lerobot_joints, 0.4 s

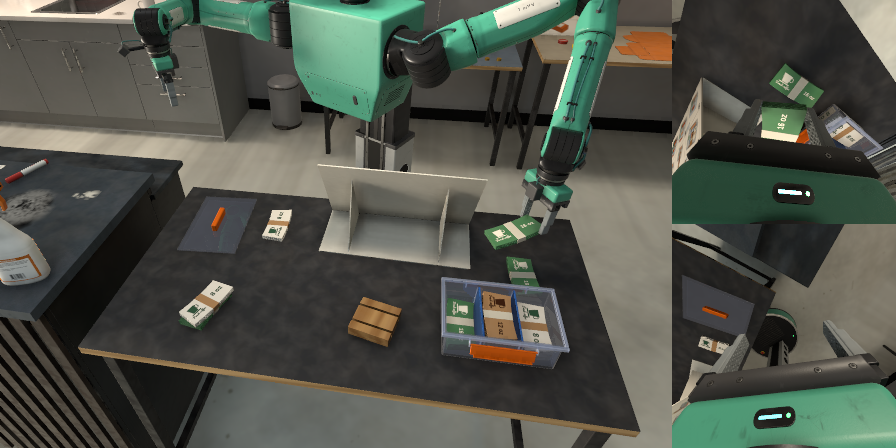R joints 92 83 -81 124 -84 99 -115, 423 -419 323, 0 -1 -100, -39 -92 1, 110. L joints 54 135 -101 125 95 -43 -47, 117 623 160, 6 -2 -100, 52 86 1, 63. Torso joints 788. Base. Camera 1097 825 893, -58 -51 -64, -64 77 -2
{"right_j1.pos": 91.6, "right_j2.pos": 83.3, "right_j3.pos": -80.8, "right_j4.pos": 124.5, "right_j5.pos": -84.2, "right_j6.pos": 99.2, "right_j7.pos": -115.4, "right_grip.pos": 100, "left_j1.pos": 54.3, "left_j2.pos": 135.5, "left_j3.pos": -100.6, "left_j4.pos": 125.1, "left_j5.pos": 94.7, "left_j6.pos": -43.2, "left_j7.pos": -46.8, "left_grip.pos": 57, "t1.pos": 787.9, "forward.pos": 0.0, "left.pos": 0.0, "turn_left.pos": 0.0}

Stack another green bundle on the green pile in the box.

{"right_j1.pos": 91.6, "right_j2.pos": 83.3, "right_j3.pos": -80.8, "right_j4.pos": 124.5, "right_j5.pos": -84.2, "right_j6.pos": 99.2, "right_j7.pos": -115.4, "right_grip.pos": 100, "left_j1.pos": 51.7, "left_j2.pos": 131.6, "left_j3.pos": -89.0, "left_j4.pos": 126.0, "left_j5.pos": 92.0, "left_j6.pos": -51.7, "left_j7.pos": -72.4, "left_grip.pos": 51, "t1.pos": 788.3, "forward.pos": 0.0, "left.pos": -0.1, "turn_left.pos": 0.0}
